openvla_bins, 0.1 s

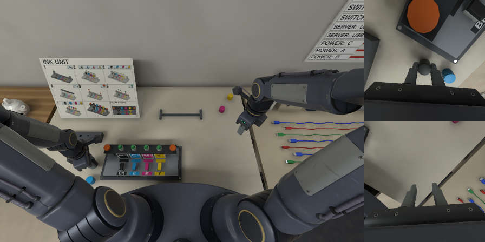R 245 28 663, 0 54 84, 73 -58 37, 35. L -390 183 729, 0 54 84, 43 76 -49, 28. Base. Head 0 57. Camera 1546, 0 -54 -84

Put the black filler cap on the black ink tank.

128 128 128 128 128 128 82 131 119 116 128 123 121 0 128 128 128 128 128
